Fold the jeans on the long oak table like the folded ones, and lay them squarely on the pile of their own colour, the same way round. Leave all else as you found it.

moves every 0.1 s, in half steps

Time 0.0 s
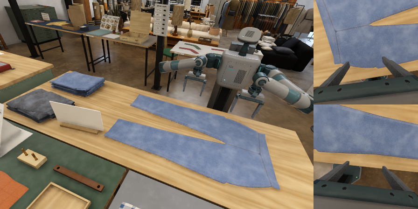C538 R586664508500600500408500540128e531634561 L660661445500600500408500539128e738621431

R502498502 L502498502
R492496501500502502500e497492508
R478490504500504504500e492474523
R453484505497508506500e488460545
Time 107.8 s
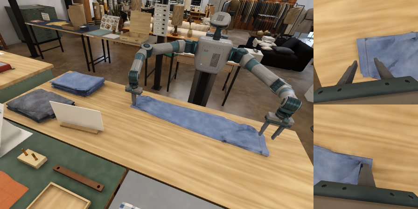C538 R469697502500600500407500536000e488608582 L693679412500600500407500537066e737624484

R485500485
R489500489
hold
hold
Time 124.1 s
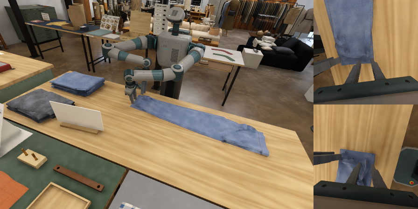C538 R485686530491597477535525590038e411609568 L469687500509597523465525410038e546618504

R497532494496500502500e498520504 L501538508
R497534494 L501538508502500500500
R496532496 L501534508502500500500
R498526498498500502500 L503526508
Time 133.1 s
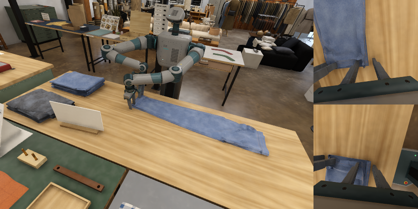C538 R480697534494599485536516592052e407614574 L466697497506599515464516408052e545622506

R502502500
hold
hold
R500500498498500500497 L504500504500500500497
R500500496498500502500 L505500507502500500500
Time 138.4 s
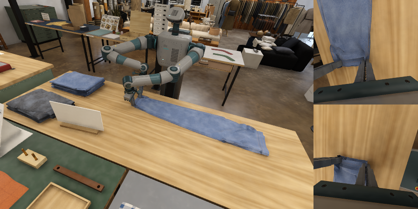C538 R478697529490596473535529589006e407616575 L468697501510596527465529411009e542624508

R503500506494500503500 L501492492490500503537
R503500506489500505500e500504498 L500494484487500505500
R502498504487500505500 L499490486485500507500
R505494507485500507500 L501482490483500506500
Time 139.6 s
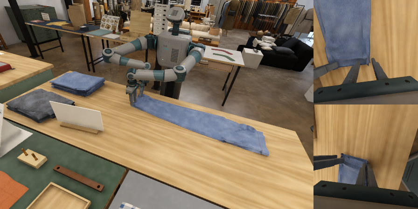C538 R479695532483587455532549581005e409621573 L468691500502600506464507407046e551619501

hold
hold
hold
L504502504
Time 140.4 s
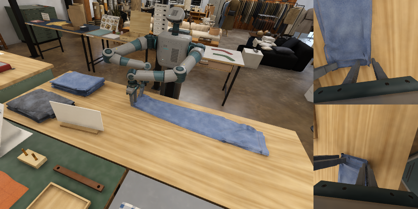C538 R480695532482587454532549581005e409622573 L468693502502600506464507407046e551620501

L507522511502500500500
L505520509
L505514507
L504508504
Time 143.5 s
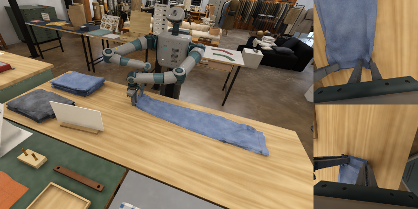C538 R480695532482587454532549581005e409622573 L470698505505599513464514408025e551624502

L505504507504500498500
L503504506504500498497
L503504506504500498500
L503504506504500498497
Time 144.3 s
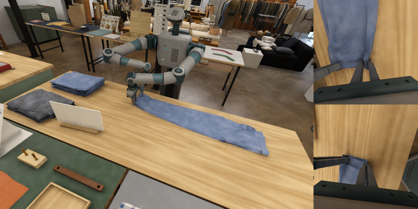C538 R480695532482587454532549581005e409622573 L470698506507598517464519408018e550624503

L504504504502500500500
L504504502502500500497
hold
L502504500500500500497
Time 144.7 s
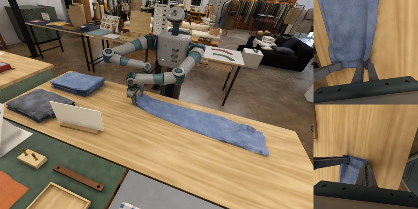C538 R480695532482587454532549581005e409622573 L470698506507598519464520409013e550625503

hold
L502504500
L502504500498500500495
L502504500498500500504
L502504500498500502504
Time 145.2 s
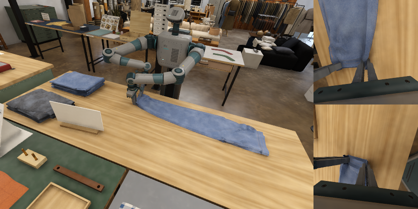C538 R480695532482587454532549581005e409622573 L470698506507598519464520409011e550625503

hold
hold
hold
hold
hold
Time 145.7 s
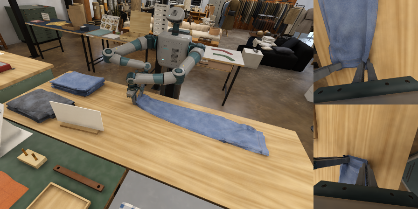C538 R480695532482587454532549581005e409622573 L470697507507598519464520409010e550625503

R504492502502500504500 L502498500502500502500
R504486502505500507500 L504492500504500504500
R508476503509500511500 L506480501509500507500
R512468503515500515500 L510468503513500511504
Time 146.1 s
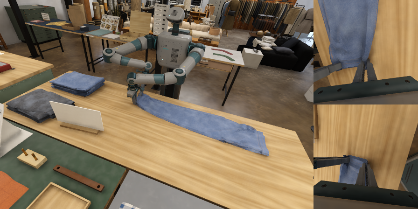C538 R480694532480587456530548582005e411620570 L470697507505598521464521409009e552625502

R514460503516502520500e546458438 L512458503519502516500
R516456502520502522500e557446431 L512450501520502518504
R518454502520502524500e569432426 L514448499522502522500
R518452500522502526500e578414423 L514448499522502524500
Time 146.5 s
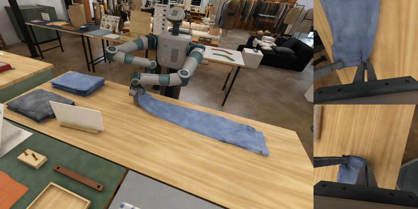C538 R482686532468588466525542587005e420612559 L472689507495594533460528413009e559625498

R518452500521502530500e588406424 L516448498522502526500
R520452498521502532500e600400427 L518448496521502528500
R520452496519502534500e605400434 L519448494521504532500
R521454494519502534500e612404443 L521450492521504534500
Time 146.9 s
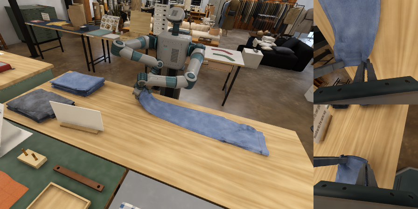C538 R485679531452585476519536591005e436596547 L475681506481588544454532417009e569627494

R523456492517502534500e619410449 L523450492521502534500
R525458492517502534500e621414458 L525452492519502536500
R527458493515502534500e626422464 L529454491517502536500
R529460493513502533500e627430472 L531458491515502536500
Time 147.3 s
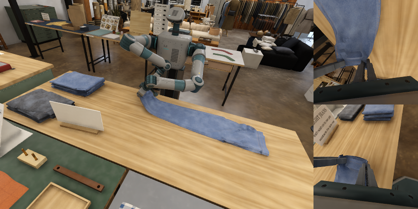C538 R489672529436576485513530594005e456581539 L479673504465577553446530421009e582632492

R533462491513502531500e631438479 L531460489515502534500
R533464491511500531500e630448485 L531462489515500534500
R531466491511500529500e612466489 L531464489513500531500
R529470493509500527500 L531470491511500529500
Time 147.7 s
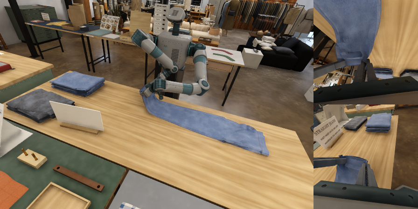C538 R495666527424564490509526596005e477572536 L484667502452565559441526423008e594638491

R523476494508500521500 L525476492508500523500
R517482496506500517500 L518480496506500517500
R510488499 L508486499503500510500
L504492500
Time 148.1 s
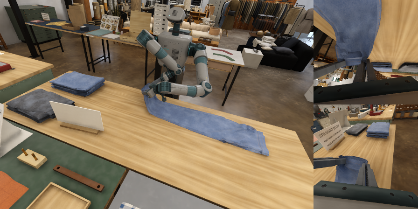C538 R497664526418557492507523597005e487572535 L487665501446558561439523424008e600642492

hold
hold
hold
B500502500
B500509500
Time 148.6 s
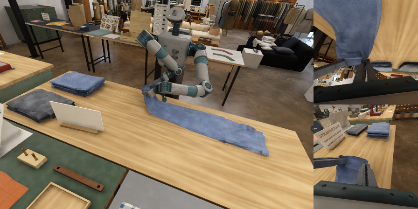C538 R498664526418557492506523597005e488572534 L488664501446558561439523424008e601643492

L500498502 B500519500
B500529500
B500538500
B499546500
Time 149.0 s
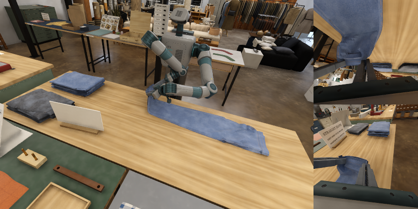C538 R508664522418557492506523597005e498572530 L498665497446558561439523424008e612643488

B499553499
B500558499
B500562500
B499565500
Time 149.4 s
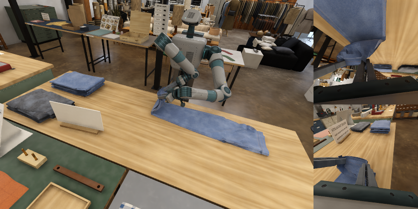C538 R532664513418557492507523597005e522572521 L522664488446558561439523424008e635643479

B499567500
B500567500
B500566500
B500563500
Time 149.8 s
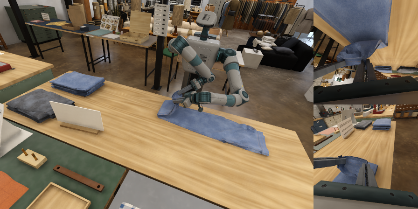C538 R559664502418557492507523597005e549572510 L549664477446558561439522424008e662643468

L498498502500500500500 B499558500
B499551500
B500544500
B500537500
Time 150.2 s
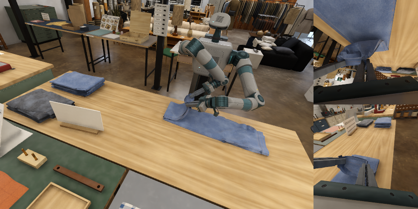C538 R581664494418557492507523597005e570572502 L571664469446557561438523424008e684643460

B500528499
B500518500
B500508500
hold
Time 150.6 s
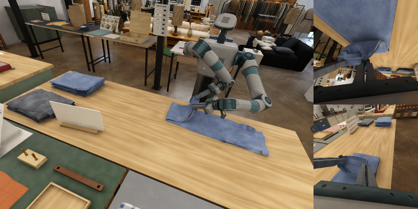C538 R589664490418557492507523597005e578572499 L579664465446557561438523425008e692643457

hold
hold
hold
hold
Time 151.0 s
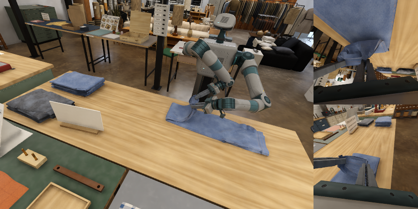C538 R588664491418557492507523597005e578572499 L578664466446558561438523425008e692643457

hold
L498498504
hold
hold
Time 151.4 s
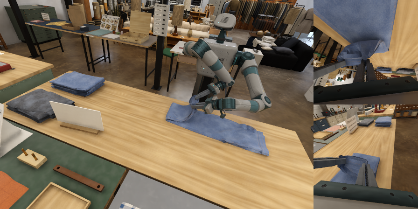C538 R589664491418557492507523597005e578572499 L578664466446558561438523425008e692643457

hold
R504504500 L504502500
R508508499500498500500 L508508499502500500500
R514516497 L514516497502500502500
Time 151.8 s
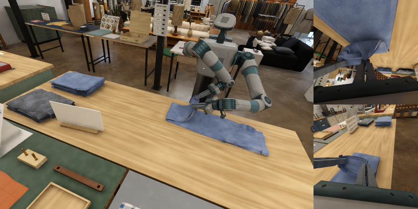C538 R589665490418557492506523597005e579572499 L579665465446557562438523425008e692643457

R520522496500498502500 L521522494
R527530493502500502500 L525528492
R529534491502500502500 L529530491502500502500
R529536491502500502500 L529534489502500504500
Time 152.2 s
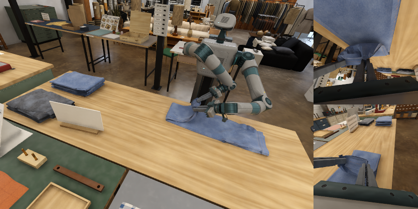C538 R594670488417556493506522597005e584577497 L584670463445556562438523425008e696646458

R529536491 L529536491
R529538491500500502500 L527538493500500504500
R529538493500498502500 L527538493
R527540493500498504500 L525540492500500502500
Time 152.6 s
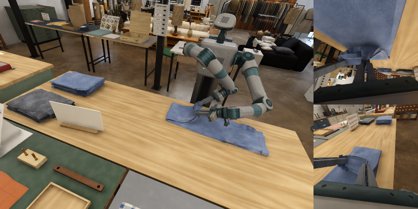C538 R598676487416554493506522597005e590584496 L588677462444554562438522425008e700650460

R525542492 L523540492502500502500
R523542494502500502500 L521544494502500502500
R523542494502500502500e518554496 L521544494
R518540496e507562495 L519540494500500502500
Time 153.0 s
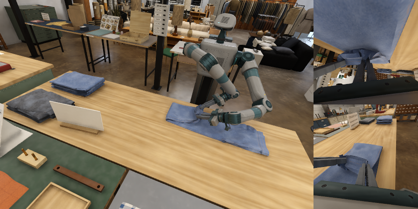C538 R602684485415553493505521598005e595591495 L592684460443553563437522425008e703653461

R518538496e503570494 L517538496
R514530497500500502500e500560496 L512530497500500502500
R510524499e498546498 L508524499
R506514501e500532498
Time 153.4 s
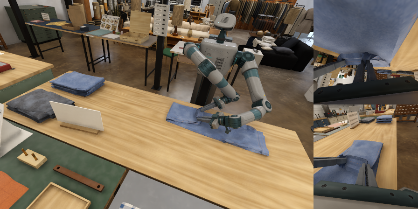C538 R605689484415552493505521598005e595601494 L594689459443552563437521425009e704656463

L502506500
hold
hold
hold
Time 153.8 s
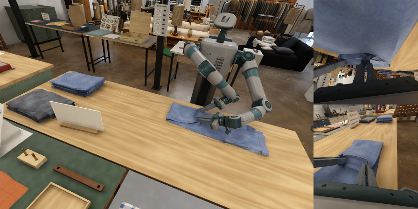C538 R605689484415552493505521598005e595603494 L594690459443552563437521425009e704656463

R505498507500500498525 L500498496500498500527
R509498511500500496500 L501498488498498500500
R517496516501500494500 L504496478496496498500
R522496518499502492500 L505494470495496493500
